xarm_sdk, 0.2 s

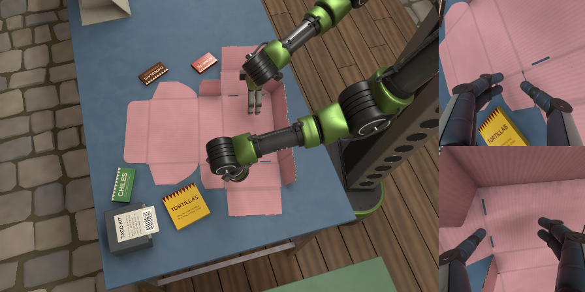R 426 13 64, -1 9 -100, -5 100 9, 87, tips 0 -53 145, 12 51 146, -12 51 147. L 527 245 58, 26 -44 -86, -80 39 -45, 28, tips 0 23 145, 12 -22 146, -12 -22 146. Base. Camera 531 677 1105, 0 -43 -90, -100 -1 0
right.set_servo_cartesian([426.2, 13.0, 64.3, 175.1, -0.4, -177.2])
right.set_gripper_position(586)
right.move_thumb(0.0, -52.8, 145.5)
right.move_index(11.5, 51.1, 146.4)
right.move_middle(-11.5, 51.3, 146.6)
left.set_servo_cartesian([526.8, 245.2, 58.5, -152.4, -14.5, -123.6])
left.set_gripper_position(190)
left.move_thumb(0.0, 23.2, 145.5)
left.move_index(11.5, -22.0, 146.4)
left.move_middle(-11.5, -22.2, 146.2)
base.move(0.0, 0.0, 0.0)

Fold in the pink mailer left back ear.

right.set_servo_cartesian([424.7, 28.3, 50.8, 179.3, 0.1, -177.6])
right.move_thumb(0.0, -53.2, 145.6)
right.move_index(11.5, 50.9, 146.2)
right.move_middle(-11.5, 51.0, 146.2)
left.set_servo_cartesian([531.8, 260.0, 59.6, -149.6, -11.8, -136.2])
left.set_gripper_position(193)
left.move_thumb(0.0, 23.5, 145.5)
left.move_index(11.5, -22.1, 146.3)
left.move_middle(-11.5, -22.3, 146.2)
base.move(0.0, 0.1, 0.0)
